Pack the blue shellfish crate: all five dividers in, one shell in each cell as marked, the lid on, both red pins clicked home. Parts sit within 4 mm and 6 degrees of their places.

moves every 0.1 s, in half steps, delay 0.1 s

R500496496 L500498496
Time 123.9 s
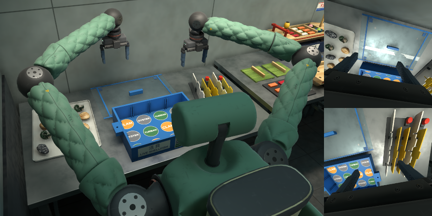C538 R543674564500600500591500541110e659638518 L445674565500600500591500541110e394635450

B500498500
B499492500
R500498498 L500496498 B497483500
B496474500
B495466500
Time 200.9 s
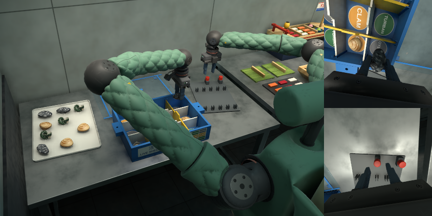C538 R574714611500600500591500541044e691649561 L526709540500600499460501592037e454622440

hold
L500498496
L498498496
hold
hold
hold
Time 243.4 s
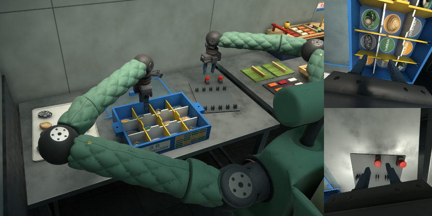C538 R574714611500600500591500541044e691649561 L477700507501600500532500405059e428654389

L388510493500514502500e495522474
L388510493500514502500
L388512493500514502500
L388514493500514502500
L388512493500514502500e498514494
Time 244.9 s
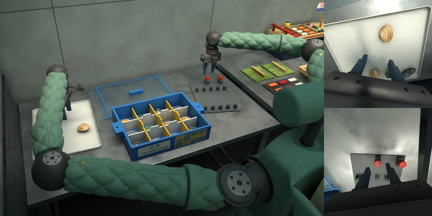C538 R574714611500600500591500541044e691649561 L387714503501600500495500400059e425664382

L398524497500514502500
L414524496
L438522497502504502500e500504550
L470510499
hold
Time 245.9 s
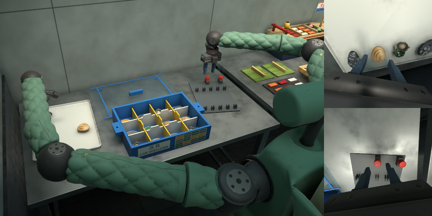C538 R574714611500600500591500541044e691649561 L364721502500600500486500401059e425666389

L504546496
L504538498
L502520498500500500496
L504508498
L504500498500500500496
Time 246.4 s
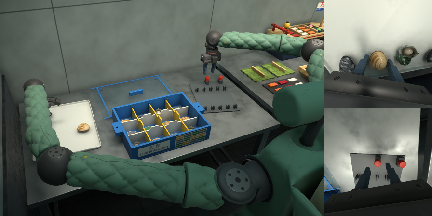C538 R574714611500600500591500541044e691649561 L365732501500600500488500401052e425670389

hold
L502494500500500502496
hold
L502496500500500500496
hold
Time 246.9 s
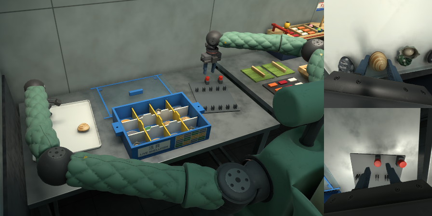C538 R574714611500600500591500541044e691649561 L365732502500600500488500401047e425670389

hold
L502468498
L508440498e503480520
L534418500500496500500
L564416505500492500500
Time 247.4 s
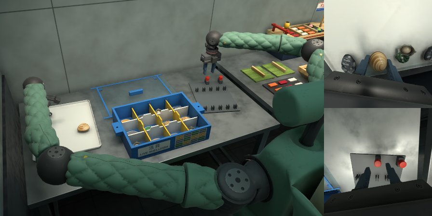C538 R574714611500600500591500541044e691649561 L366725501500600500488500401047e425666388

L590428508500486500500
L605446511500482500500e502486494
L615462511500480500500e502488494
L617470511500478498500e502490498
L617476511500478498500e500496506
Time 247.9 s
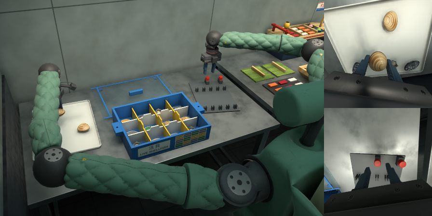C538 R574714611500600500591500541044e691649561 L387712504499600500501500400047e426663382

L621476512500480498500e500492510
L621482510500480498500e501492514
L619486510500480498500e501492520
L617488511500480498500e501492524
L621488512500480500500e501488528
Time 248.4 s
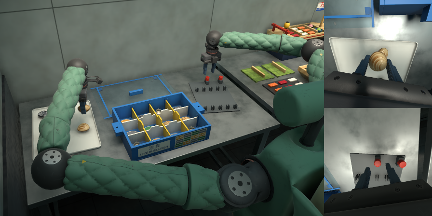C538 R574714611500600500591500541044e691649561 L416707506499600500519500402047e426662380

L623492512500480500500e502488532
L621494512500480498500e504482540
L619500510500480498500
L615502511500480498500
L594510508500486498500
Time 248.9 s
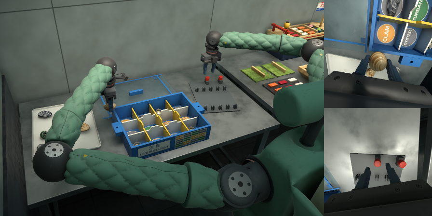C538 R574714611500600500591500541044e691649561 L446706509499600500536500407047e427658384

L566512505500492500500
L536510502
hold
hold
hold
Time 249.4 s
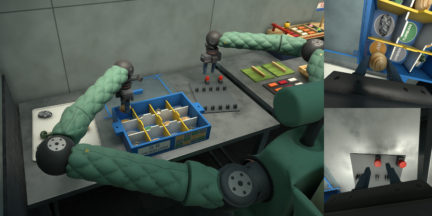C538 R574714611500600500591500541044e691649561 L461709511500600500543500410047e427658388

L504522500e501502516
L504550502e499510518
L504576502e497522518
L502586500e495530516
L502574498e497524516
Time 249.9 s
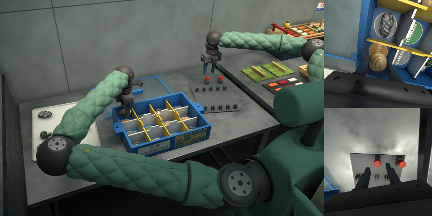C538 R574714611500600500591500541044e691649561 L461721511500600500543500410047e426661389

L502552498e499514518
L504526498
L504510498500500500510
L502500500500500500504
L502498500
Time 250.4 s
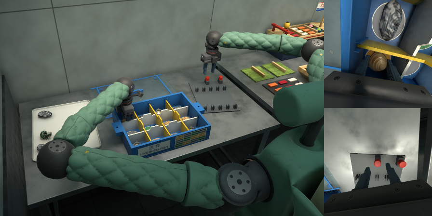C538 R574714611500600500591500541044e691649561 L461731511500600500543500410047e426663390

L502496500500500500496
hold
hold
hold
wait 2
L502474498500500500497
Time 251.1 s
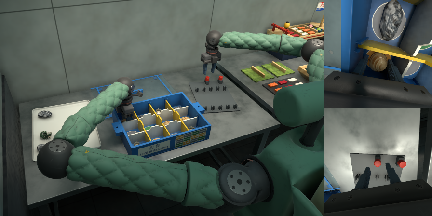C538 R574714611500600500591500541044e691649561 L461731511500600500543500410053e426663390

L502446498
L502416500
L504402500e507468514
L504390500e507466512
L498392496500502500509e506470510
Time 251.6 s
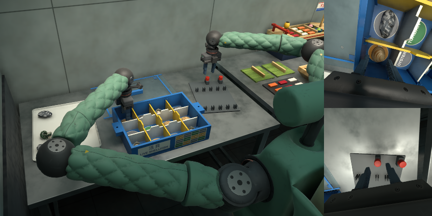C538 R574714611500600500591500541044e691649561 L461717511500600500543500410050e426660389

L468416492e504482500
L437440485500504500500e501492488
L413478478500506500500e497512480
L405506476500508500500e495522478
L403528475500508500500e495526480
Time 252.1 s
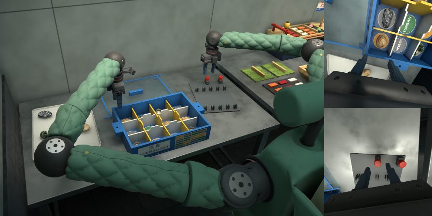C538 R574714611500600500591500541044e691649561 L450699509500600500540500408059e427656384

L407536476500508502500e495526484
L407544476500508502500e495526488
L411546478500508502500e496524494
L415552480500506502500e498520492
L421554482500506502500
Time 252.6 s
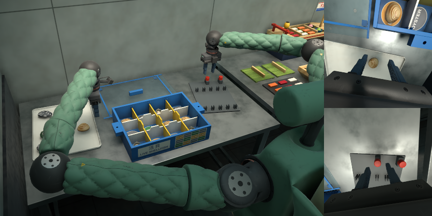C538 R574714611500600500591500541044e691649561 L425709503500600500533500406059e426663376

L439550485
L461538490500502500500
L486520495
hold
hold
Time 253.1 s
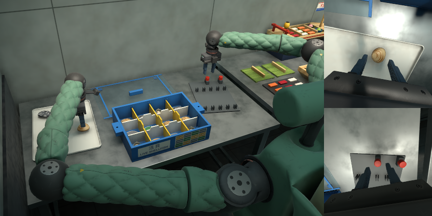C538 R574714611500600500591500541044e691649561 L411721500501600500531499405059e425667374

hold
L502520498500502502500
L504544496500504502496
L504548496
L502536498
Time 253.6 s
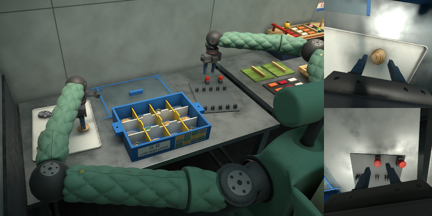C538 R574714611500600500591500541044e691649561 L411726500500600500529500404059e425669373

L502520498500500500496
L504508498
L504500498500500500496
L502498498
L502496498500500500496
